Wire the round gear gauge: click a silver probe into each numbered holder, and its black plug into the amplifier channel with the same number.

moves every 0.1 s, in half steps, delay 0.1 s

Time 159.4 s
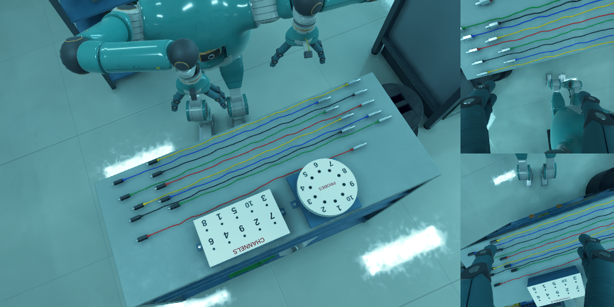C568 R464725379499600500600500509126t500425646i512574647m488574647e393680394 L539724416500600499400499490126t500575645i512426647m488426647e592697459

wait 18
R496500498t500501500i500499500m500499500 L504500502t500499500i500501500m500501500
R478500491t500509500i500491500m500491500 L522500509t500491500i500509500m500509500
R461500484t500512500i500488500m500488500 L539500516t500488500i500512500m500512500
R471500487t500511500i500489500m500489500 L529500513t500489500i500511500m500511500
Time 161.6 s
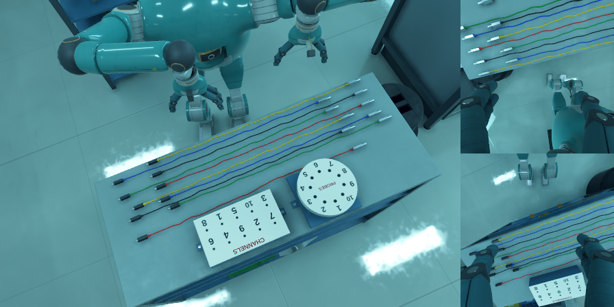C568 R460725378500600500600500509115t500433646i512565647m488565647e389681394 L544724418499600499400499490116t500567646i512434647m488434647e594699462

Rt500508499i500490499m500490499 Lt500492500i500511500m500511500
Rt500506500i500489500m500489500 L502500500t500493500i500511500m500511500
R500500500t500506500i500489500m500489500 Lt500494500i500511500m500511500
Rt500506500i500488500m500488500 Lt500494500i500511500m500511500
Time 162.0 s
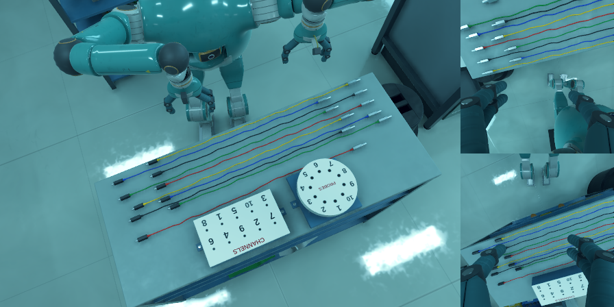C568 R458725377499600500600500509093t500442646i512552647m488552647e388681394 L545724419500600499400499490093t500557646i512447647m488447647e594700463

R498490502t500507500i500489496m500489496e502508492 L498492500t500494499i500511496m500511496e500494498
R500476502t500508499i500489491m500489491e503512482 L498478502t500493499i500511492m500511492e500482498
R500464500498500500500t500508500i500487485m500487485e507506482 L500464502498500500500t500492500i500513486m500513486e500468500
R500452500t500509497i500488488m500488488e509496486 L500454500t500491497i500512487m500512487e498460500
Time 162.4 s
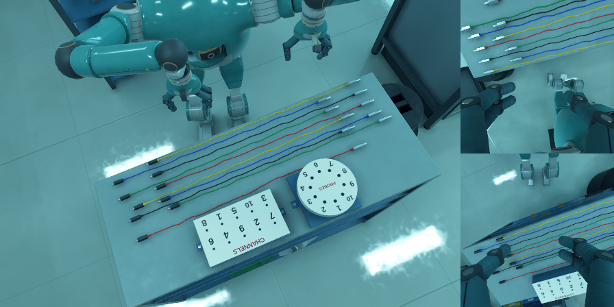C568 R458719377500600499600501509069t500451645i512537638m488537638e389682391 L545719419500600499400499490070t500549645i512463639m488463639e594696463

R500446502t500509493i500489492m500489492e511490489 L500446502t500491494i500511492m500511492e498458496
R500450502t500509490i500490497m500490497e510480495 L500450502t500491490i500510496m500510496e498458500
R500458502500500500500t500513487i500489499m500489499e506476500 L500460500500500500500t500487487i500511499m500511499e498458504
R500460500t500511490i500493500m500493500e506476502 L500460500t500489490i500511500m500511500e498460504
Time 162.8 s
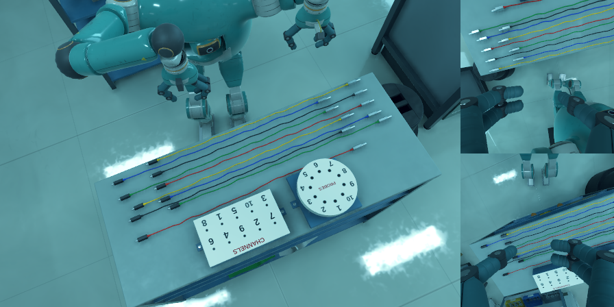C568 R458708378500600499600501509042t500464635i512523631m488523631e391679390 L545708419500600498400499490043t500536636i512476631m488476631e594687463

R500462500498500500500t500509494i500495500m500495500e506474504 L500462502t500492494i500505500m500505500e498462504
R500466500t500506498i500496500m500496500e504476504 L500466502t500494498i500504500m500504500e500464504
R500460502t500505500e506472506 L500462500498500500500t500495500e500458506
R500456502t500508500e507466510 L500456500t500494500e498452508
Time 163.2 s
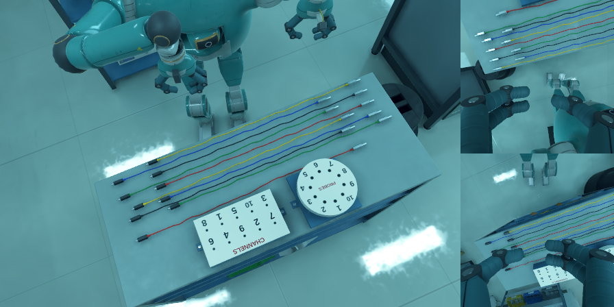C568 R458699378499600498600501509027t500474629i512518631m488518631e392673391 L545699420500600497400499490027t500526630i512483631m488483631e593679464

R500458500e507468512 L500456500t500493500e496452506
R502464498t500505500e509476512 L500464500t500494500e498460502
R502476496502500500500t500499500e507482514 L500476498502500500500t500499500e498466504
R502490496504500500500t500502499i500496499m500496499e503486514 L502488494504500500500t500497498i500503499m500503499e498476500
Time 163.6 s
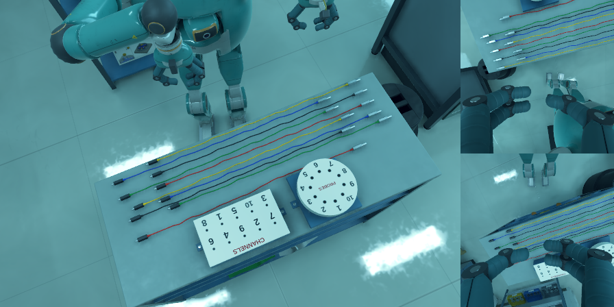C568 R458691378500600498600501509020t500480630i512517631m488517631e394666394 L545691420500600498400499490020t500520630i512483631m488483631e593669465

R500508494t500500499i500499500m500499500e500502504 L500502494t500500499i500501500m500501500e500496492
Rt500505498i500497499m500497499 L500506496t500496499i500503499m500503499
R500502498t500502500i500502500m500502500 L500500500500500500500t500498501i500499500m500499500
Rt500501501 L500494502t500499501
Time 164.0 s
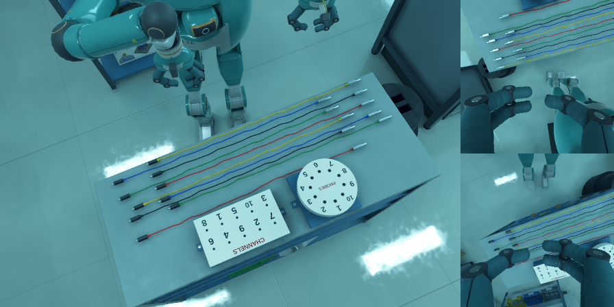C568 R458693377499600500600501509015t500483628i512515630m488515630e394667394 L545692418500600500400500491015t500518629i512485630m488485630e593669464

hold
B501500502
B507499513
B517498530
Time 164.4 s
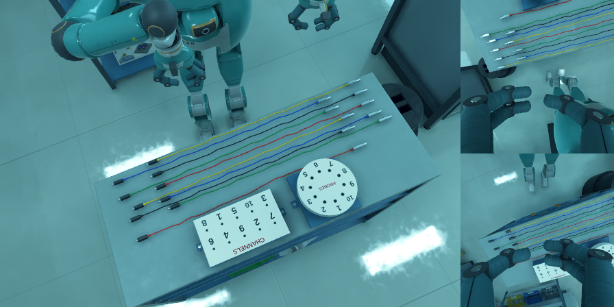C568 R460692376500600500599500510018t500482629i512517630m488517630e396667393 L546692419500600499401500489017t500518630i512484630m488484630e593669465

B528497547
B534497558
B536497563
B534497559
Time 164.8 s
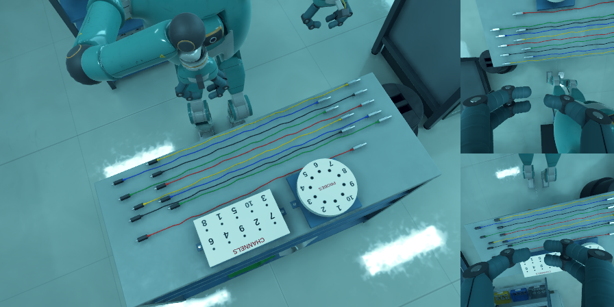C568 R479693364499600500596500526018t500482629i512517630m488517630e413667370 L557692420500600499404500473017t500518630i512484630m488484630e596669474

B529497550
B520498535
B509499516
hold
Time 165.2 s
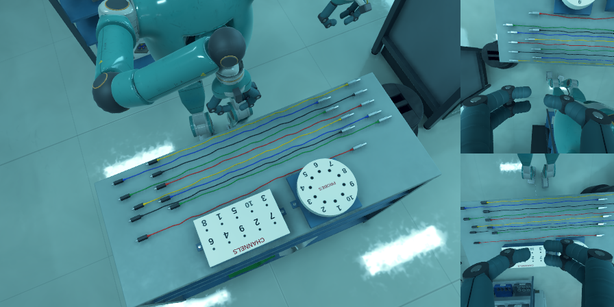C568 R493693357499600500593501537018t500482629i512517630m488517630e427667356 L564692422500600499407499462017t500518630i512484630m488484630e597669480

hold
hold
hold
hold
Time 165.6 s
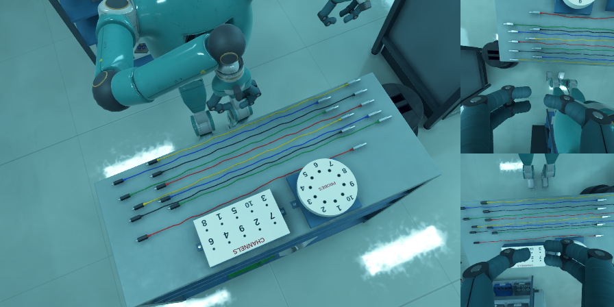C568 R492692358500600500593500537018t500482629i512517630m488517630e426667357 L564692423500600499407500463017t500518630i512484630m488484630e597669480

hold
hold
hold
hold
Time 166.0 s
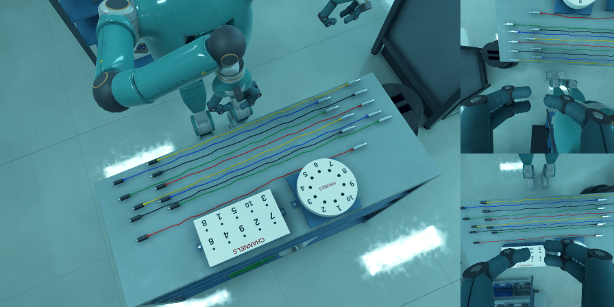C568 R492692358500600500593500537018t500482629i512517630m488517630e426667357 L564692423500600499407500463017t500518630i512484630m488484630e597669480

hold
L498500500
L494504500500500504500
L488508499500498508500
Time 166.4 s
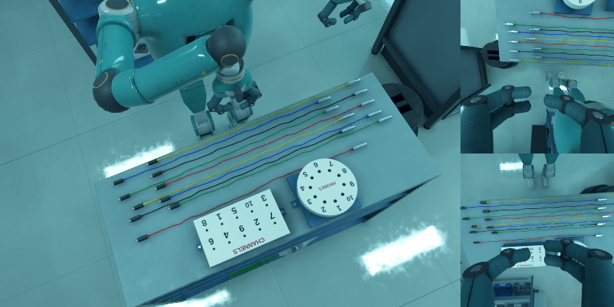C568 R492692358500600500593500537018t500482629i512517630m488517630e426667357 L563692423499600499407499463017t500518630i512484630m488484630e597669480

L480512497501496512500
L472516495501496518500
L462518494501494524500
L454520494503492528500
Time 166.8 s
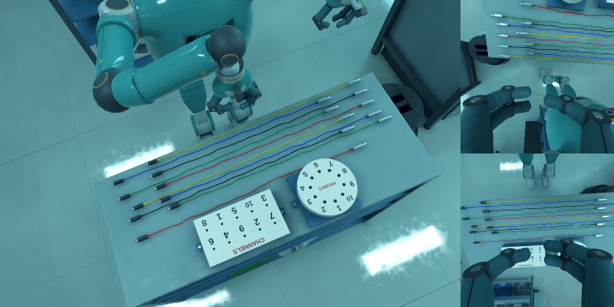C568 R492692358500600500593500537018t500482629i512517630m488517630e426667357 L557695422486599500410487459017t500518630i512484630m488484630e597670481

L448520495504490532500
L442518495506484538500
L436514493508480542500
L433510489510476546500e499500518
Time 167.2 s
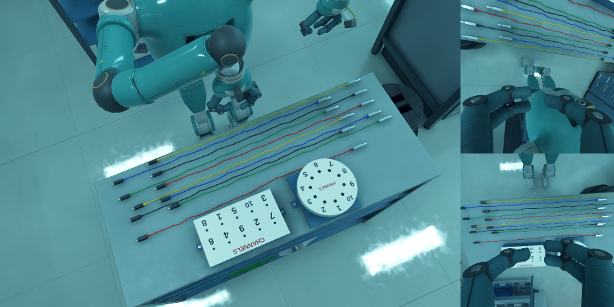C568 R492692358500600500593500537018t500482629i512517630m488517630e426667357 L543699420460591501421466449017t500518630i512484630m488484630e598672482

L431504485513472549500
L431496481515466553500
L437490475519460555500
L444482467523454557500
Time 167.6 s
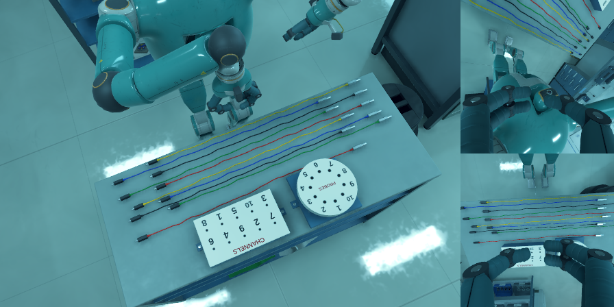C568 R492692358500600500593500537018t500482629i512517630m488517630e426667357 L528698416428569497454448428017t500518630i512484630m488484630e597673486

L456480456527448559500
L471480445531444558500
L489482436533440556500
L508490427533436552500
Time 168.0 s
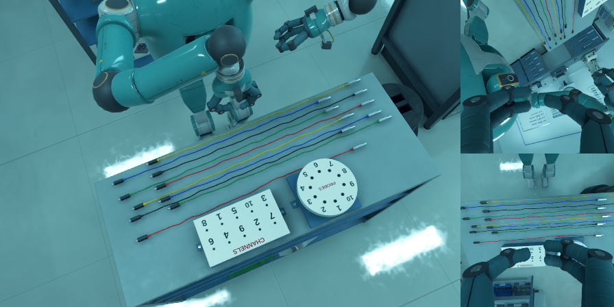C568 R492692358500600500593500537018t500482629i512517630m488517630e426667357 L520693404410536474510460409017t500518630i512484630m488484630e597673490

L530502422533432548500
L550514421532430544500
L568528424532428538500
L585542434532428530500
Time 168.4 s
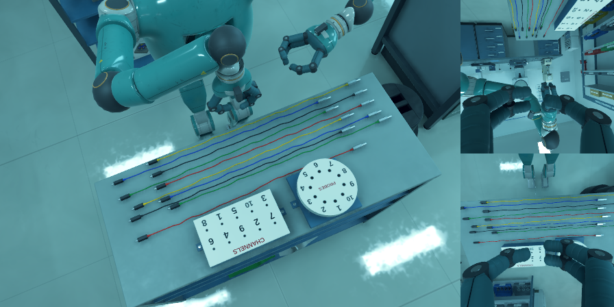C568 R492692358500600500593500537018t500482629i512517630m488517630e426667357 L531695386425518437564494423017t500518630i512484630m488484630e596673494

L599556445533426524500
L610566458535426520500
L615574476539426518500
L616580496543426520500
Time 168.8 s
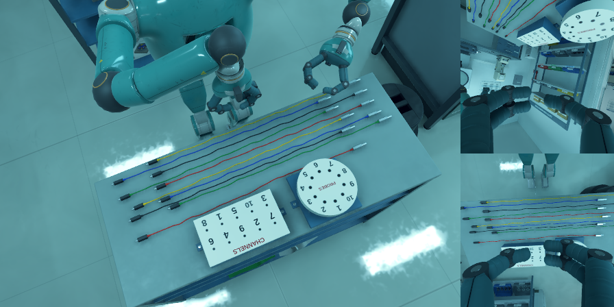C568 R492692358500600500593500537018t500482629i512517630m488517630e426667357 L555709376464530412593523470017t500518630i512484630m488484630e595671497

L615584516547426526500
L608582535550426532500
L597582551550426536500
L583580566548422542500
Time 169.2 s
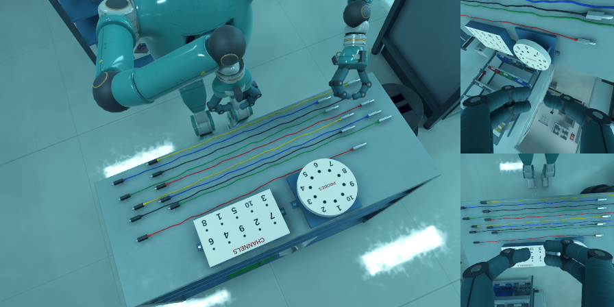C568 R492692358500600500593500537018t500482629i512517630m488517630e426667357 L580728383502558419583544533017t500518630i512484630m488484630e593669499

L566572575544422542500
L548564580542426540500
L532556580538430538500
L520546581536434536500
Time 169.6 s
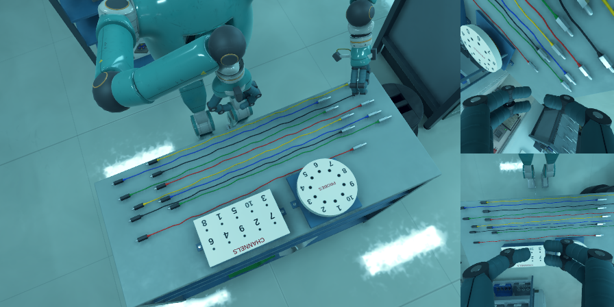C568 R492692358500600500593500537018t500482629i512517630m488517630e426667357 L591743401518583448534545583017t500518630i512484630m488484630e592667500

L508536578534438532500
L500528574531444526500
L495522566529452523500
L493516556525458519500
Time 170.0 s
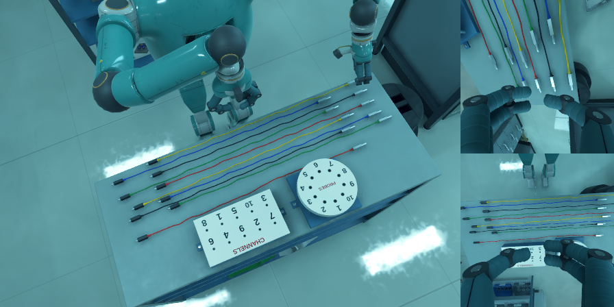C568 R492692358500600500593500537018t500482629i512517630m488517630e426667357 L592750418515596476488526596017t500518630i512484630m488484630e592667501

L490510547521466515500
L488506541519472511500
L490504531514480509500
L493502520510486505500
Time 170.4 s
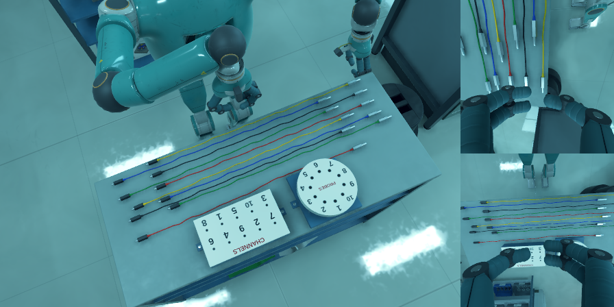C568 R492692358500600500593500537018t500482629i512517630m488517630e426667357 L589752427509599492465511593017t500518630i512484630m488484630e592666501

L499502510506492504500
hold
L500500500
hold
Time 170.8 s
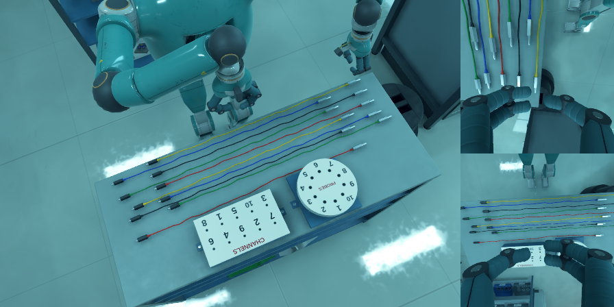C568 R492692358500600500593500537018t500482629i512517630m488517630e426667357 L589752429507600495462507592017t500518630i512484630m488484630e592667500

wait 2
R498504496500502500500
R491510488502506498500
R483518477504512496500
R472528465506520492500
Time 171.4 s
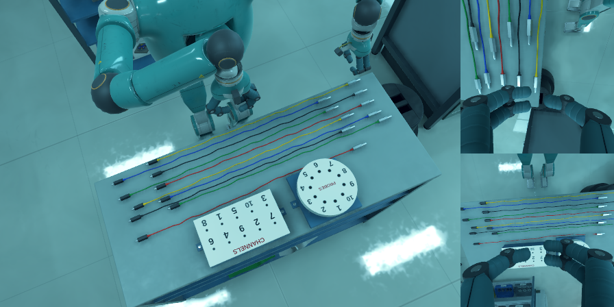C568 R491695356501600501595499532018t500482629i512517630m488517630e423668356 L589752429508600495462508592017t500518630i512484630m488484630e592667500

R464538458505526490500
R453548450507530490500
R441556445507536490500
R429564442508542492500e404542497
